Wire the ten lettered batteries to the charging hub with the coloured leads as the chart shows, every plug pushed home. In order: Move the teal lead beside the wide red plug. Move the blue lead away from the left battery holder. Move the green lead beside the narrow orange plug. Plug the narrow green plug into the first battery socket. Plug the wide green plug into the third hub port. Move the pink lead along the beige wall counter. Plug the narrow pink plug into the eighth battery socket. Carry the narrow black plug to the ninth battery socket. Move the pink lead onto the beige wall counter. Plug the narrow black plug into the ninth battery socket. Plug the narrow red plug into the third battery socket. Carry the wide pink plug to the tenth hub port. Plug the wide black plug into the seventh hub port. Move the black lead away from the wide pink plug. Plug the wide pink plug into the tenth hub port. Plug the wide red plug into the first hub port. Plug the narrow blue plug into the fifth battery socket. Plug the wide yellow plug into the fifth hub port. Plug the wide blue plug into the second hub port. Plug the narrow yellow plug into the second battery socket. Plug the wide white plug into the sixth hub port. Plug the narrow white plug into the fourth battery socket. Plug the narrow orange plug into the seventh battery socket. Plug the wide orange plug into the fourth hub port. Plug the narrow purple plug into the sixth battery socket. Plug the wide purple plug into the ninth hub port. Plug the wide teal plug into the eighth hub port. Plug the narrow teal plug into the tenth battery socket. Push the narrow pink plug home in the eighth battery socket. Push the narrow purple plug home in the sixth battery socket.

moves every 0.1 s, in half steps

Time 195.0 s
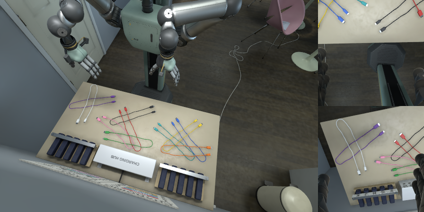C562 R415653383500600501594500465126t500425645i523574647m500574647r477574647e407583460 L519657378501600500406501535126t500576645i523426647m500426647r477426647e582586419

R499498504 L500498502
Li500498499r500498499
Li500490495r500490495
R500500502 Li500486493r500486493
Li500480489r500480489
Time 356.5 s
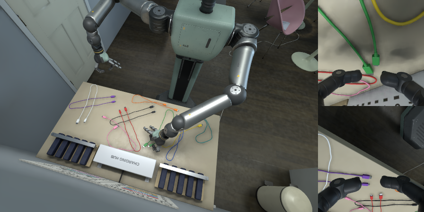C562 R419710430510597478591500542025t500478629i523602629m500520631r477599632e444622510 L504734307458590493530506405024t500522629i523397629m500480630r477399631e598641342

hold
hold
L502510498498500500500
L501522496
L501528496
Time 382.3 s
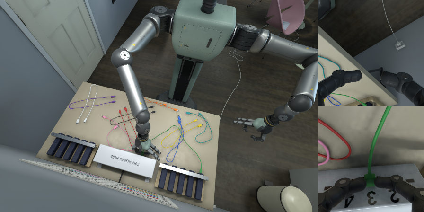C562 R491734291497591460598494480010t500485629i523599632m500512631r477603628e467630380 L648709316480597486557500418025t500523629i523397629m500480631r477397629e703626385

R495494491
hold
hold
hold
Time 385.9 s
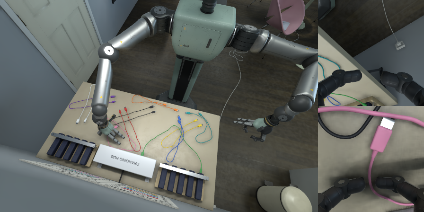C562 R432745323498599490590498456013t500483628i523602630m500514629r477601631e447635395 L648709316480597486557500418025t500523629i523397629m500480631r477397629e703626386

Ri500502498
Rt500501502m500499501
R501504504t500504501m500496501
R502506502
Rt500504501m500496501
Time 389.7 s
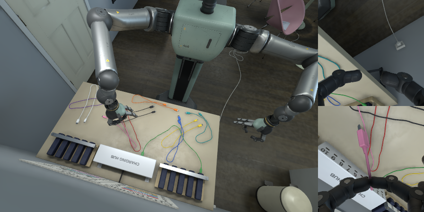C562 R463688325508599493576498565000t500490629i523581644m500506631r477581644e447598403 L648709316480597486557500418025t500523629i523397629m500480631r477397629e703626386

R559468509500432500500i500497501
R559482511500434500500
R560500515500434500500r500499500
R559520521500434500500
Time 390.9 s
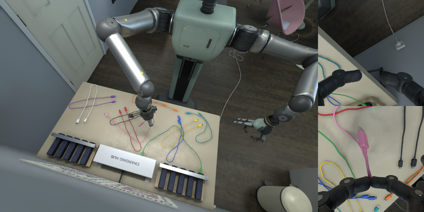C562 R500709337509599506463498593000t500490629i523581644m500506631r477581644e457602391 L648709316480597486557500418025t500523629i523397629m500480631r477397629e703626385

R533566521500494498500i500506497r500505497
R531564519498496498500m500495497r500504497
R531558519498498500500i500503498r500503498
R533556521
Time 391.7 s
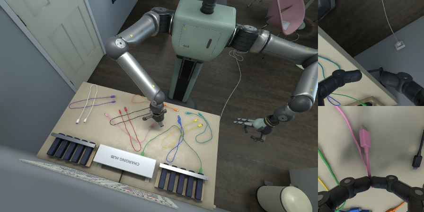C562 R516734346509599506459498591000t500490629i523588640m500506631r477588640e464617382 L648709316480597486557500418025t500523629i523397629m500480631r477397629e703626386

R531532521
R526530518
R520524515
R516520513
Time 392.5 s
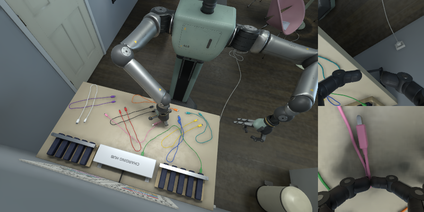C562 R523741350508599507459497591000t500490629i523592637m500506631r477587640e469623379 L648709316480597486557500418025t500523629i523397629m500480631r477397629e703626385

R499506504496502497500t500505497i500493504m500492495r500494503
Rm500491494
R499504504r500495502
hold
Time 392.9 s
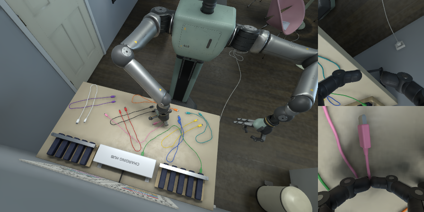C562 R523741350507599507459496591000t500490629i523592637m500506631r477581643e469623378 L648709316480597486557500418025t500523629i523397629m500480631r477397629e703626385

Rr500497502
hold
Ri500495503
Rt500501499i500497502m500496497r500503499
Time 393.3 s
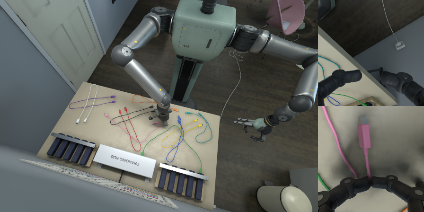C562 R523741350507599507459496591000t500490629i523592637m500506631r477578645e469623378 L648709316480597486557500418025t500523629i523397629m500480631r477397629e703626385

Rt500488503i500501500m500511502r500514492
Rt500475505i500508495m500526505r500517490
Rt500473505i500506496m500530505r500520486
Ri500506495r500513491
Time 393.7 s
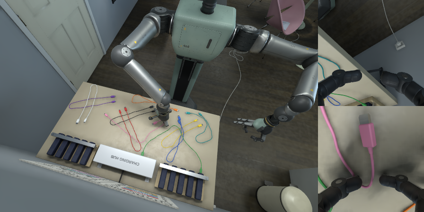C562 R523742350508599507459497591033t500474633i523599633m500525636r477594636e468623379 L648709316480597486557500418025t500523629i523397629m500480631r477397629e703626385

Ri500504496r500509493
Rm500504500
hold
hold
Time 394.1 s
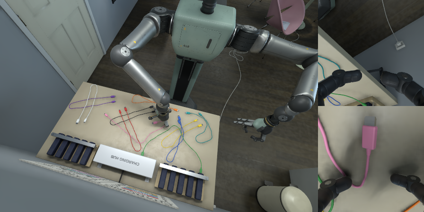C562 R523742350509599506459498591055t500463634i523602629m500536636r477603629e468623379 L648709316480597486557500418025t500523629i523397629m500480631r477397629e703626385

hold
hold
hold
R498496502
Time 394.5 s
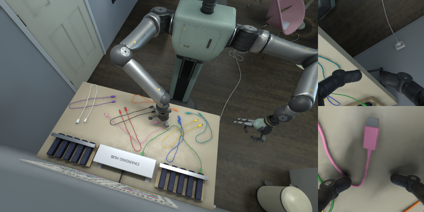C562 R523742350509599506459498591055t500463634i523603629m500536636r477603629e468623379 L648709316480597486557500418025t500523629i523397629m500480631r477397629e703626385

R498494502
R500486502
R500478502
R500466502
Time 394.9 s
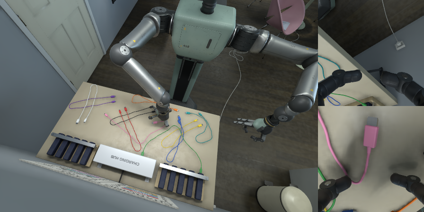C562 R523739350509599506459498591056t500462634i523603629m500536636r477603629e467621380 L648709316480597486557500418025t500523629i523397629m500480631r477397629e703626385

R499456504
R499452504
R498456502
R498468502
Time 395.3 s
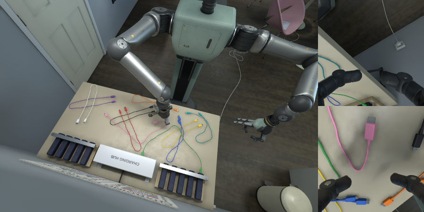C562 R523730350509599505459499591056t500462634i523603629m500536636r477603629e465615381 L648709316480597486557500418025t500523629i523397629m500480631r477397629e703626385

hold
hold
hold
R486476502500504500500t500503496m500498497
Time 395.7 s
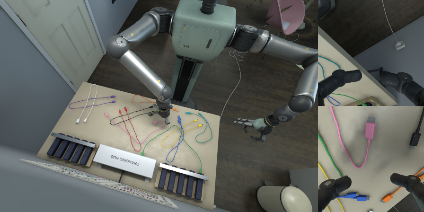C562 R523728350509599506459498591056t500462634i523603629m500536636r477603629e465615382 L648709316480597486557500418025t500523629i523397629m500480631r477397629e703626385

R469458503500514498500t500507495m500495495e474472522
R443468505501538496500t500510495m500491495
R422492508503560494500t500510497m500490497
R418504508501570492500m500490499
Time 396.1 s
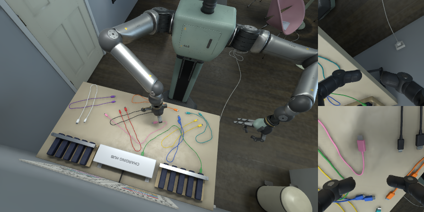C562 R512722351512599504485498599040t500471629i523603629m500528631r477603629e454612390 L648709316480597486557500418025t500523629i523397629m500480631r477397629e703626385

R426506505501574492500m500494500
R435504504499574494500t500505500m500495500
R441504505499574494500i500499501m500499499r500499501e453516553
R443504505497572493500t500505499i500497503m500496498r500497503
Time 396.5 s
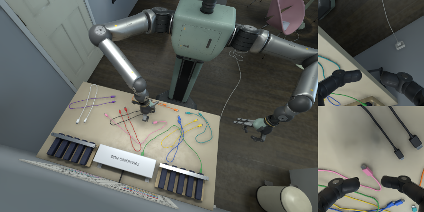C562 R497724351517598495540497591027t500476629i523603629m500521631r477603629e441617404 L648709316480597486557500418025t500523629i523397629m500480631r477397629e703626385

R444504506497572493500t500499500i500500501m500499500r500499500
R444504506497574493500m500499500
R447504504495572495500t500500499i500499501m500496499r500500499
R449504502494570497500t500499500i500500499m500500501r500502498e477514543
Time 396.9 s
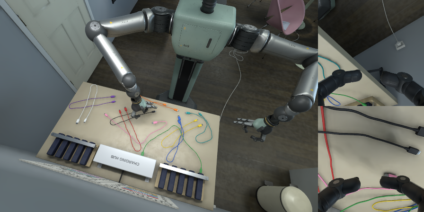C562 R485725352515597483582497557026t500476629i523601630m500519630r477601630e433621416 L648709316480597486557500418025t500523629i523397629m500480631r477397629e703626385

R451504505494574497500t500502500r500501500e479510541
R453502505492572497500i500503497m500502501e485510534
R453502503492572497500r500501500e488510528 L500498502
R451504505494572499500m500501500e493508517 Le499500496
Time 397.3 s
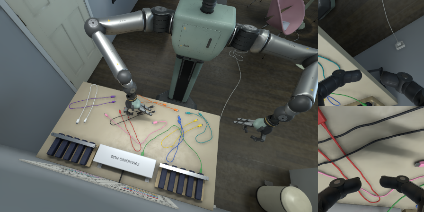C562 R474726352505596473600496504024t500478629i523599632m500520631r477603629e429624425 L648709316480597486557500418025t500523629i523397629m500480631r477397629e703625385

R451504505494572499500e497506506
R453504503494572501500e502506500
R449502502494572501500e502504488
R449502502493572503500i500504496
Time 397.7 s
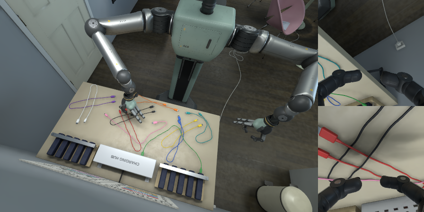C562 R463727352489595470587495451024t500478629i523600632m500520631r477602630e429625426 L648709316480597486557500418025t500523629i523397629m500480631r477397629e703627385

R449502502493572503500
R447504502493574503500
R443502501495572505500
R441504503497572506500e519500456
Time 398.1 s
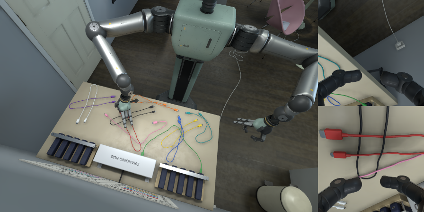C562 R451728353471593478549494413024t500478629i523600632m500520631r477602630e431626420 L648709316480597486557500418025t500523629i523397629m500480631r477397629e703626385

R437504500497574506500e521500453
R431504501497574508500e521508457
R424506505499570506500e521502457
R418508504499560506500e520496465
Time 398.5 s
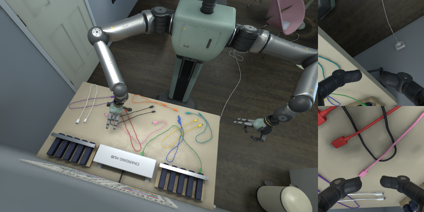C562 R435729353460591496496494400025t500478629i523600632m500520631r477602630e435626412 L648709316480597486557500418025t500523629i523397629m500480631r477397629e703626385

R419510502499544506500e514504476
R437520504500524502500e506510489
R463526502
R483516503
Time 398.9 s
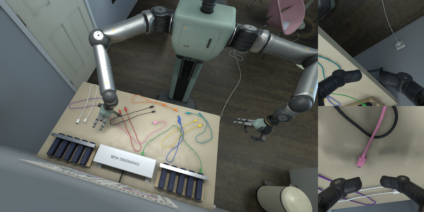C562 R422733354458591505475494403025t500478629i523600632m500520631r477602630e436627409 L648709316480597486557500418025t500523629i523397629m500480631r477397629e703626386

R495506503500500502500
hold
hold
hold
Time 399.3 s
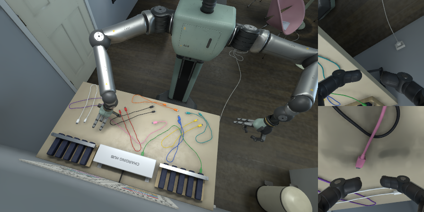C562 R421734354457590505475494403025t500478629i523600632m500520631r477602630e437628409 L648709316480597486557500418025t500523629i523397629m500480631r477397629e703626386

hold
R503506507498514500500
R504512511498528500500
R504516511500534500500
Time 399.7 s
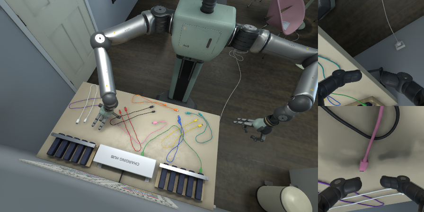C562 R422736355458590510462493408025t500478629i523600632m500520631r477602630e438630408 L648709316480597486557500418025t500523629i523397629m500480631r477397629e703626386

R505518509500534498500
R505524507500526500500
R503528507500514500500
R501524506
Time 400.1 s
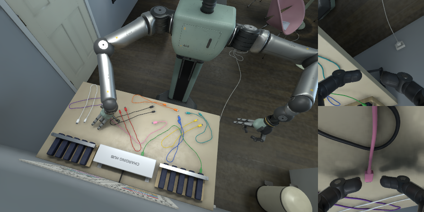C562 R423742357461590518447494415025t500478629i523600632m500520631r477602630e441634403 L648709316480597486557500418025t500523629i523397629m500480631r477397629e703626385

R500516502
hold
Ri500502498
Ri500502498
Ri500503497
Rt500502500m500498500r500501499
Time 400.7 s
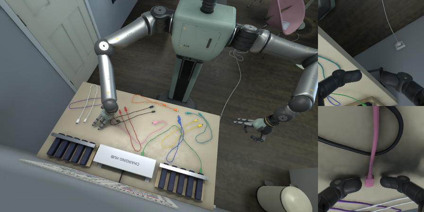C562 R423744356461591517447493415024t500478629i523599632m500520631r477602630e441636403 L648709316480597486557500418025t500523629i523397629m500480631r477397629e703626386

R499500504t500505500m500495500
Rm500495500
Rt500504500i500503497m500495500
Rt500503500m500495500
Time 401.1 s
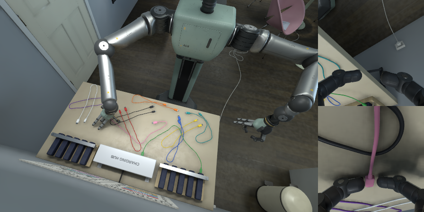C562 R423744357461591517448493415015t500483629i523600632m500515631r477601631e441636403 L648709316480597486557500418025t500523629i523397629m500480631r477397629e703626386

Rt500503500m500495500
Rt500503500m500495500
Rt500504500m500495500
Rt500502498m500495497
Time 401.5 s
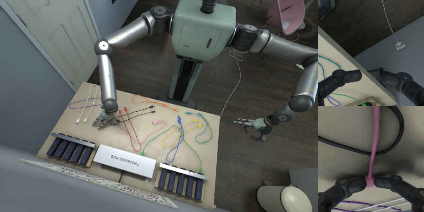C562 R423744357461591517448493415009t500485629i523600632m500511632r477601631e441636403 L648709316480597486557500418025t500523629i523397629m500480631r477397629e703626386

Rt500508494i500500499m500485490r500499501
Rt500514489i500497502m500476481r500496504
Rt500516489i500494505m500475481r500493506
Rt500518488i500493505m500474480r500492506
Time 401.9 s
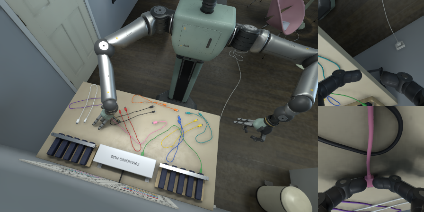C562 R423743356461591517448493415007t500485629i523597634m500510630r477597634e441636403 L648709316480597486557500418025t500523629i523397629m500480631r477397629e703626386

Ri500493505r500494505
Ri500492506m500474480r500494504
Ri500494505r500494504
hold
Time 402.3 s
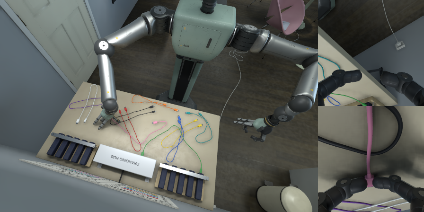C562 R423743356461591516448493415006t500486629i523597634m500510630r477589640e441635403 L648709316480597486557500418025t500523629i523397629m500480631r477397629e703626386

Ri500492506r500495503
hold
hold
Rr500497501
hold
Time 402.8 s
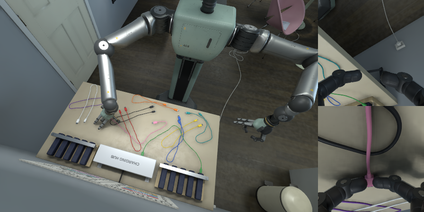C562 R423743356461591516448492415007t500486629i523596635m500510630r477585642e441635404 L648709316480597486557500418025t500523629i523397629m500480631r477397629e703626386

Rr500497501
Rt500518487r500496502
Rr500495502
R499500506
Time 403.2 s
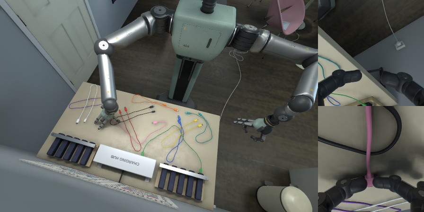C562 R423743356461591516448492415007t500486629i523596635m500510631r477579644e441635404 L648709316480597486557500418025t500523629i523397629m500480631r477397629e703626385

hold
R499500506
R499498506
hold
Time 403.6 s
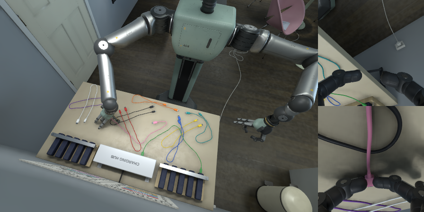C562 R423743357461591516448493415007t500486629i523594637m500510631r477578645e441635404 L648709316480597486557500418025t500523629i523397629m500480631r477397629e703626386

R499498504
R499498504
R500498502
hold
hold
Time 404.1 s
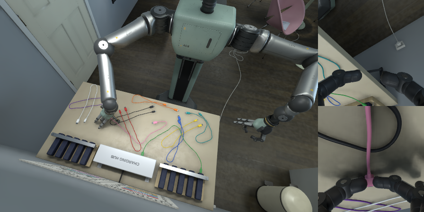C562 R423742356461591517448493415007t500486629i523593638m500510631r477578645e441635404 L648709316480597486557500418025t500523629i523397629m500480631r477397629e703626386

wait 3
Ri500509492r500513493
Ri500513489r500517490
Rr500517490
R500498502i500511490r500515489
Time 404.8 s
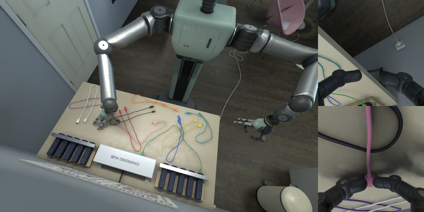C562 R423743357461591517448494415007t500486629i523603629m500510631r477594636e441635404 L648709316480597486557500418025t500523629i523397629m500480631r477397629e703626386

Ri500502498r500511492
Ri500497502r500508494
Ri500496504
Ri500496504
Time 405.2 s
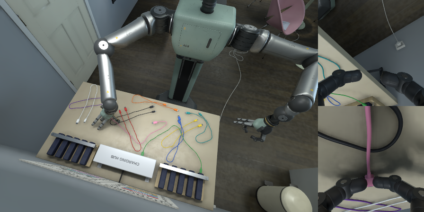C562 R423742357461591517448494415007t500486629i523602630m500510631r477604628e441635404 L648709316480597486557500418025t500523629i523397629m500480631r477397629e703626386

hold
hold
hold
R500484502
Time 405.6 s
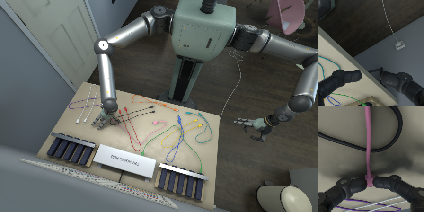C562 R423742357461591517448494415007t500486629i523600632m500510631r477604628e441635404 L648709316480597486557500418025t500523629i523397629m500480631r477397629e703626386

R500470502
R501454504
R499448504e495466503
R499456504e498470500
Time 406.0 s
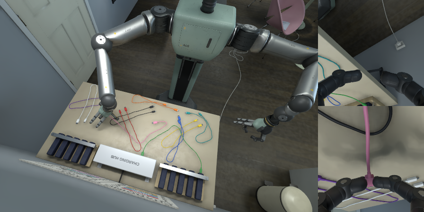C562 R423732357461591517448493415007t500486629i523599632m500510631r477604628e439630405 L648709316480597486557500418025t500523629i523397629m500480631r477397629e703626386

R500470502e500480498
Re501490496
R500494500
hold
